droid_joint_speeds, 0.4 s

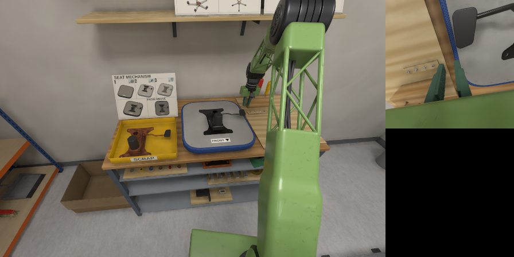R joints 4 45 90 0 45 -16, 934 -57 908, 0 0 -100, -21 98 0, 20. Torso joints 609. Base. Camera 22 204 1534, 72 8 -69, 11 -99 0

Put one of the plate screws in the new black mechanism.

[0.14, 0.25, -0.27, 0.02, 0.01, -0.17, 0.81, 0.000, 0.000, 0.000, 0.000]
